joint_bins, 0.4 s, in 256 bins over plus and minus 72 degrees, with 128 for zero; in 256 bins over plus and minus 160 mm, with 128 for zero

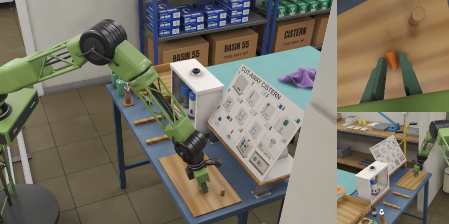R joints 17 57 85 21 27 -56, 999 -250 789, 24 9 -97, 36 -93 0, 26. Torso joints 648. Base. Camera 961 -1389 1908, -7 83 -56, 100 9 0

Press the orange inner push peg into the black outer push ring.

128 125 128 123 131 149 64 128 128 128 128
